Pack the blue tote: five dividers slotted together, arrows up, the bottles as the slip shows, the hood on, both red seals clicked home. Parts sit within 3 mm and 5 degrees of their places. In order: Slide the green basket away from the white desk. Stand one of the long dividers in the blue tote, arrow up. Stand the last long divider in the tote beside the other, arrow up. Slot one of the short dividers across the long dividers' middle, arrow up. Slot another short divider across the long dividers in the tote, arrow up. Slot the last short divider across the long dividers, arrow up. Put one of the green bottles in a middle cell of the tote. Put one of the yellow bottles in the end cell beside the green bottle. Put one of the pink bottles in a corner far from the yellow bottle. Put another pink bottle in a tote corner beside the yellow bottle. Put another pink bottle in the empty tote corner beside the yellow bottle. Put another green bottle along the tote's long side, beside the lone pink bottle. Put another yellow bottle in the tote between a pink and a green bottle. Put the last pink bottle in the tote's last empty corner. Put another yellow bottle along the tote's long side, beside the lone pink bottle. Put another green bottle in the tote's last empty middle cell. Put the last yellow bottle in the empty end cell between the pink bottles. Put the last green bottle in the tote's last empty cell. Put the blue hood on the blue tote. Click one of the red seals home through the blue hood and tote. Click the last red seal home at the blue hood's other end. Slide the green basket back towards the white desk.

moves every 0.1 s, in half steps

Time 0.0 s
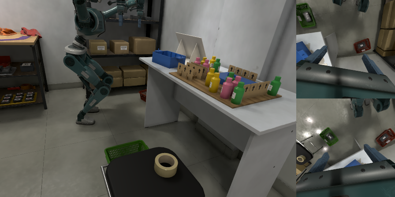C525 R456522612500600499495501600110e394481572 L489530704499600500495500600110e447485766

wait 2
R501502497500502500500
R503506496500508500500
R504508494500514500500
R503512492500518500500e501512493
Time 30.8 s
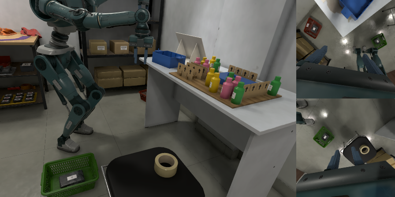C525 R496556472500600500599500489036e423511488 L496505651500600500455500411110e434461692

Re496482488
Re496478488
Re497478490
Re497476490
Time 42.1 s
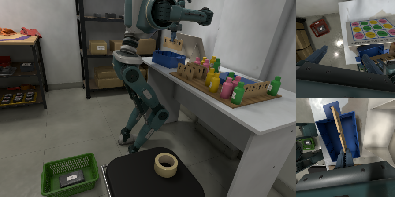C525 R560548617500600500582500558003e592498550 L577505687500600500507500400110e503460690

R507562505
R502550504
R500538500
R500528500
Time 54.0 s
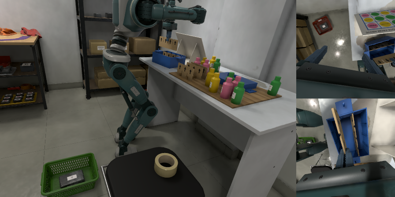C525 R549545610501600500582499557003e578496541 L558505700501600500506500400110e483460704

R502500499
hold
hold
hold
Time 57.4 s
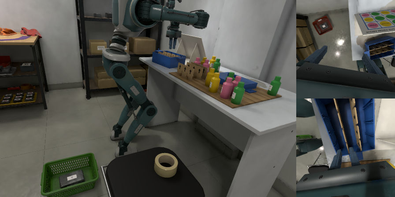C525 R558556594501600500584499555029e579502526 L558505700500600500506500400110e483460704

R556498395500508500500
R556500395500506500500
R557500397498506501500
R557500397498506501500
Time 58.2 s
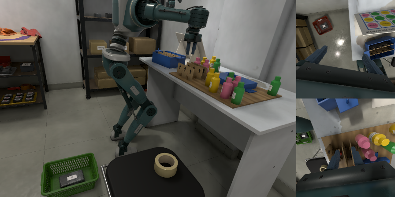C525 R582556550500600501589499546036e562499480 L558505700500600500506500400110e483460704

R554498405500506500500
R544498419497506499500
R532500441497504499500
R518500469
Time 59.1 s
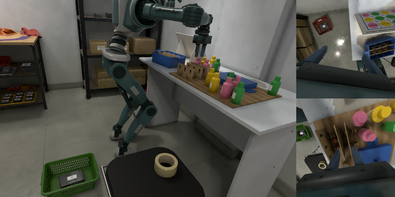C525 R590556535500600500591500543032e553498470 L558505700500600500506500400110e483460704

R475550490500500500500
R475562490
R483562493
R492558497
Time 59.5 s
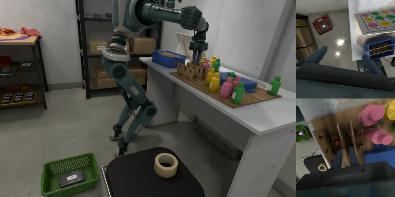C525 R586568533500600500590500543022e550501468 L558505700500600500506500400110e483460704

R497552499500500500478
R500532500
R500512500
hold
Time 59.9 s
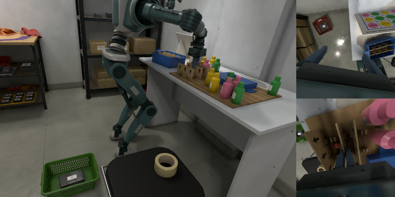C525 R585575533500600500590500543006e551503469 L558505700500600500506500400110e483460704

hold
hold
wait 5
R503500501
hold
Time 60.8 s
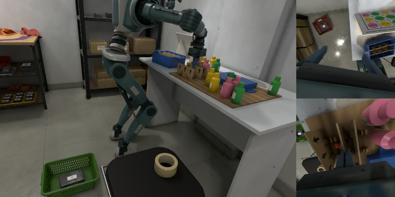C525 R585575533500600500590500543003e551503469 L558505700500600500506500400110e483460704

hold
R502464499
R501426502
R497396508502504499500
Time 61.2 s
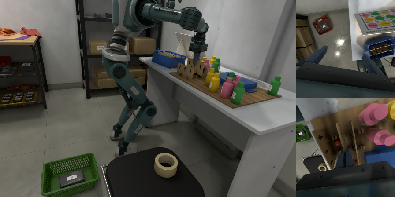C525 R585565533500600500590500543003e550501468 L558505700500600500506500400110e483460704

R491388518500510500500e505470502
R482398548498524501500e530470523 Le500500500
R470422581498540501500
R459456604499552503500
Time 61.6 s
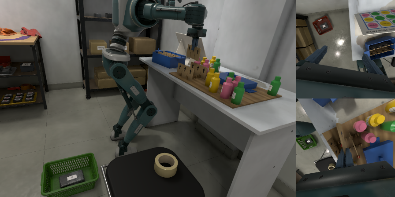C525 R581546545501600500598500522003e556496472 L558505700500600500506500400110e483460704

R456482615501556502500
R454496620501558502500
R454500620500560500500
R454500620500562500500e558490614
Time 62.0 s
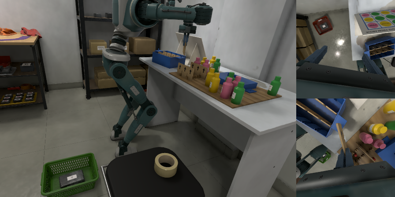C525 R571545570500600499598500480003e571495493 L558505700500600500506500400110e483460704

R456500619503562501500
R454500620503562501500
R454500620501560502500
R456500619500560500500
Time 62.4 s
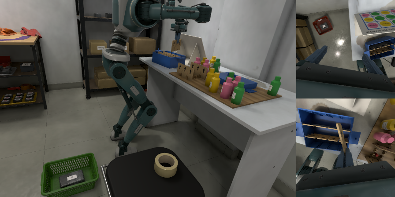C525 R562545595500600500580500440003e579494519 L558505700500600500506500400110e483460704

R457500614500558500500
R465500594502548499500
R473498570502536499500
R485498537503520501500
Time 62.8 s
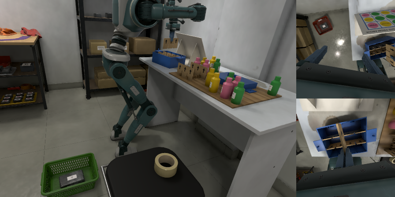C525 R555545613501600500558499419003e578493541 L558505700500600500506500400110e483460704

R496500513
hold
R502500499500500500500
R501504497
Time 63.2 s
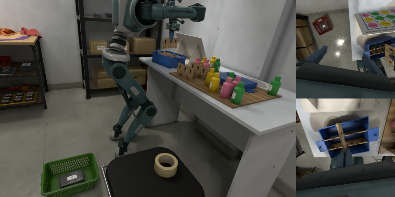C525 R554545614500600501557500418003e578493543 L558505700500600500506500400110e483460704

R501526497499500498500
R501550497498500496500
R501556497
R500548500
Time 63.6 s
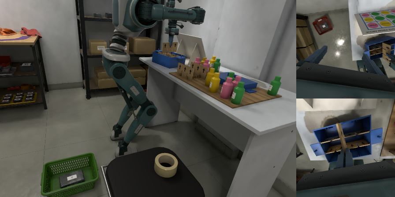C525 R555553613502600500557499418003e578497543 L558505700500600500506500400110e483460704

R500536500
R500528500
R502524499
R502524499
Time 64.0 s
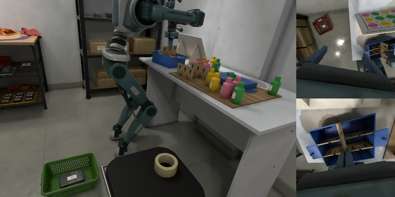C525 R555560613502600500557499418003e578501543 L558505700500600500506500400110e483460704

R502524499
R502528499
R500540500
R500552500
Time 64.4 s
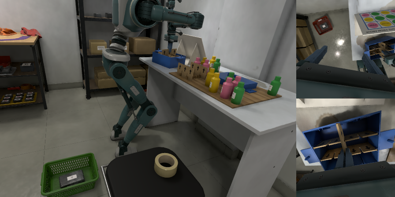C525 R555567613502600500557499418003e577504543 L558505700500600500506500400110e483460704

R502556499
R502552499500500500517
R502532499
R498512501
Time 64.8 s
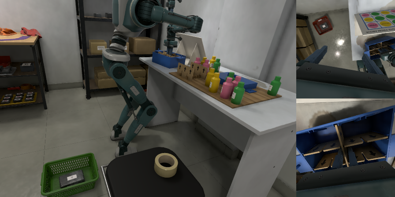C525 R555576613502600500557499418020e577509543 L558505700500600500506500400110e483460704

hold
hold
hold
R500468500
R503434496500498500500
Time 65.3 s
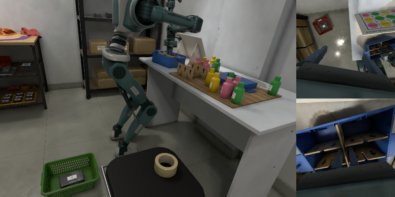C525 R555574613502600500557499418020e577508543 L558505700500600500506500400110e483460704

R512412480500490500500
R524414459500478500500
R540438430500464500500
R554470409500452500516
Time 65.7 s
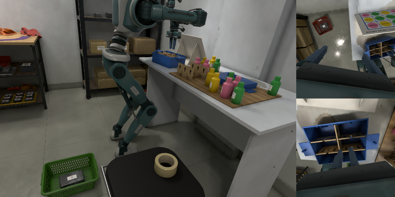C525 R558558608502600500566499425020e579499533 L558505700500600500506500400110e483460704

R561492399500446500500e496484383
R560498397498444501500
R559500396498444501500
R561500395500444500500
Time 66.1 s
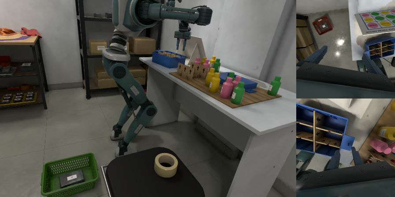C525 R572556584501600501592500460036e577497509 L558505700500600500506500400110e483460704

R562500396500444500500
R560498397497444499500
R560498397497444499500
R562498396499444498500
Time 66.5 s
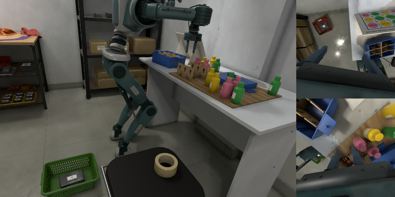C525 R585556562500600500600500499036e569497489 L558505700500600500506500400110e483460704

R560500397500444500500
R556500404498446501500
R545500421498456501500
R533500442499468498500
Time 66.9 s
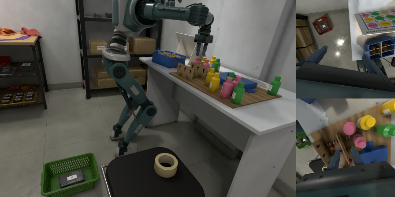C525 R596556542499600500594501535036e560497477 L558505700500600500506500400110e483460704

R518500469499482498500
R508498489
hold
hold
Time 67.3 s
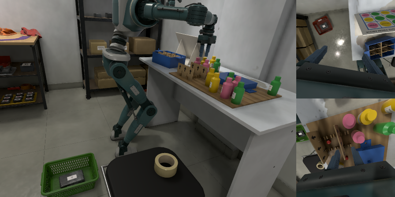C525 R599555538500600500591500542036e559497475 L558505700500600500506500400110e483460704

R487526496500498500486e494500492
R473552491
R472566490
R480564492
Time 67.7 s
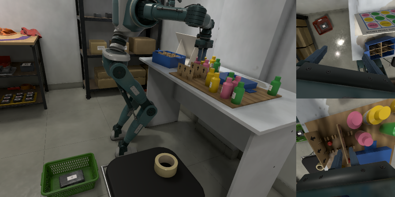C525 R595564537500600500590500543022e557498474 L558505700500600500506500400110e483460704

R491560496
R497552499500500500478
R500532500
R500514500
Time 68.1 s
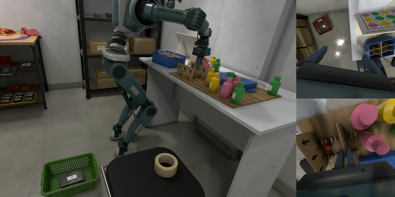C525 R593575536500600500590500543004e557501474 L558505700500600500506500400110e483460704

hold
hold
hold
R500466500
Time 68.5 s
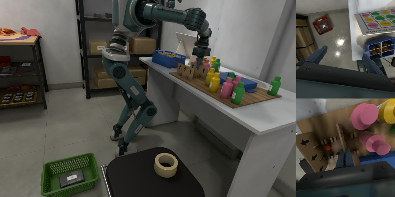C525 R593574536500600500590501543003e557502474 L558505700500600500506500400110e483460704

R500430500
R498396505500504500500
R492386515500510500500e503464501
R481396541500526500500e516466519
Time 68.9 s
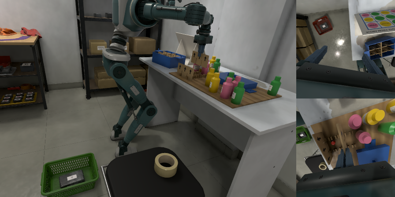C525 R592553539500600500592500538003e556496473 L558505700500600500506500400110e483460704

R468422568500542500500e534472536 Le499498498
R458458589498552501500e546484550
R455482595499556503500e551490564
R454496598501560502500e551494573
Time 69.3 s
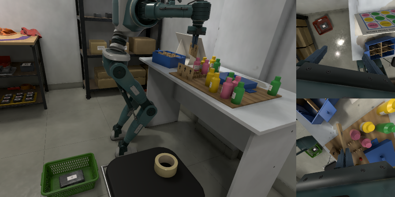C525 R584545557500600499600500501003e565492483 L558505700500600500506500400110e483460703

R455500597501560502500e546490573
R455500597500560500500
R455500597500560500500
R454502598502560499500
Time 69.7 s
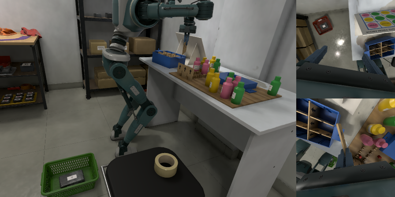C525 R574545578500600499591500459003e574490501 L558505700500600500506500400110e483460703

R453502596503560501500
R455500595501560502500
R457500592501558502500
R463500577500548500500
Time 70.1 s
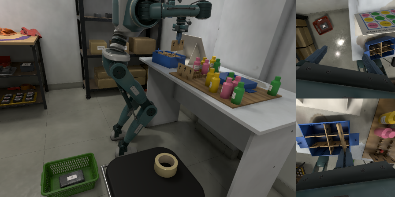C525 R565545597500600500567500426003e579489521 L558505700500600500506500400110e483460703

R473500557500536500500
R486498530500520500500
hold
R500500500
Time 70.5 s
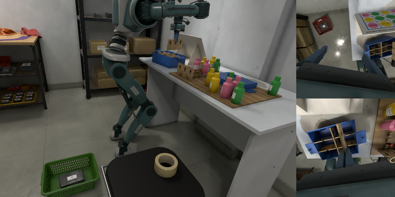C525 R562545603500600500557500418003e579489530 L558505700500600500506500400110e483460703

hold
hold
hold
R502526499501500497500
R502550499
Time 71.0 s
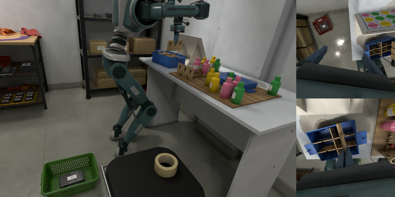C525 R562549603501600500557499418003e579490530 L558505700500600500506500400110e483460703

R500556500
R500546500
R500536500
R500528500
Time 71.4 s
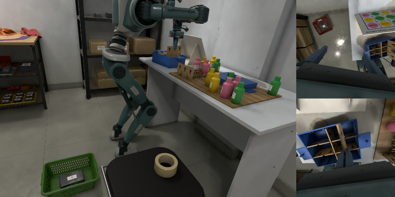C525 R562558602501600500557499418003e579495530 L558505700500600500506500400110e483460703

R500524500
R500524500
R500524500
R500524500e500506500
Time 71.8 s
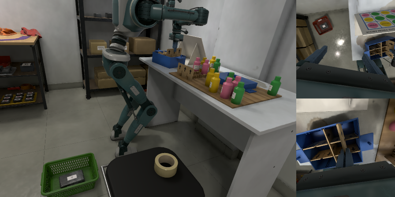C525 R562563602501600500557499418003e579498530 L558505700500600500506500400110e483460703

R500536500e499514503
R500550500e499522503
R500558500
R500552500500500500517
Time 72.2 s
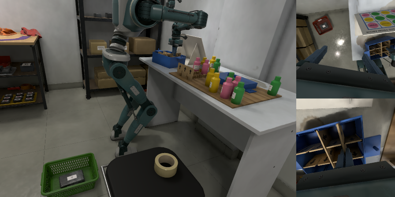C525 R562573602501600500557499418004e579502531 L558505700500600500506500400110e483460703

R498532501
hold
hold
hold
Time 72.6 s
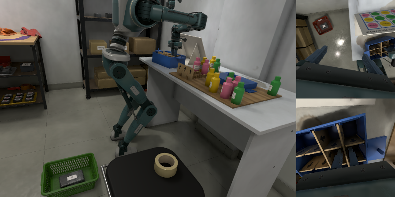C525 R562576602501600500557499418020e579504532 L558505700500600500506500400110e483460703

hold
R502468499
R503436496500498500500
R503414480500488500500
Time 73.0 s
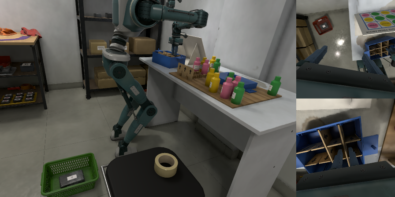C525 R563569602501600500558499418020e579501531 L558505700500600500506500400110e483460703

R505412457500476500516
R513438428500462500500
R515472407500452500500
R517492397500446500500
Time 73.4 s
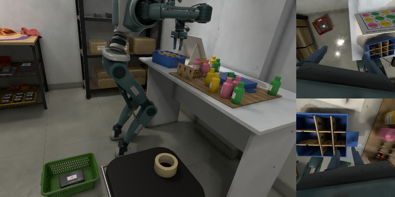C525 R565556586501600501579500439036e578494515 L558505700500600500506500400110e483460703

R516498395500444500500e468490390
R516500395498444501500
R516500395498444501500
R519500396497444499500
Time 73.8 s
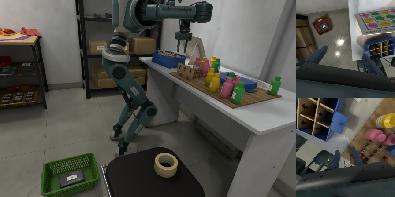C525 R568556564500600501597500475036e570493492 L558505700500600500506500400110e483461703

R517500397499444498500
R517500397499444498500e427500405
R516500395498444501500 Le500498504
R515500398498446501500
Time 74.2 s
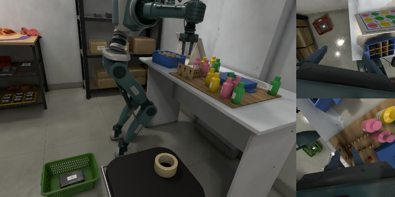C525 R571556545501600501599499510036e555494472 L558505699501600500506500400110e483460704

R516500404498448501500
R513498421497456499500
R510500441497468499500
R506500468499482498500
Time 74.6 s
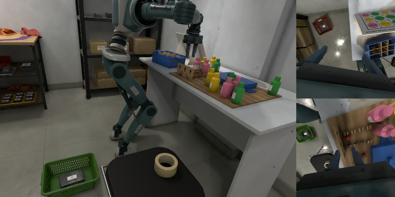C525 R574556527500600500591500542036e541495461 L558505700500600500506500400110e483460704

hold
hold
hold
hold
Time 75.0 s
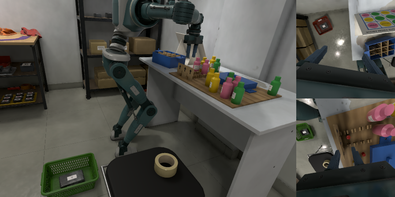C525 R574556527501600500590499543036e540495461 L558505700500600500506500400110e483460704

R485526497500500500486
R473550491
R470564490499500503500
R480564492
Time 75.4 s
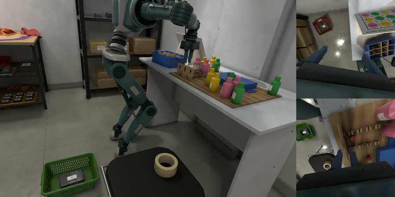C525 R570566525500600500590500543022e538497459 L558505700500600500506500400110e483460704

R490560498
R497550499502500499478
R500530500
R500512500
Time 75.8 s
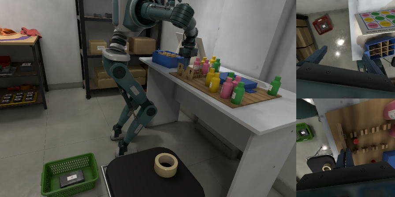C525 R569575525500600500590500543004e539498460 L558505700500600500506500400110e483460704

hold
hold
R500468500
R501428502
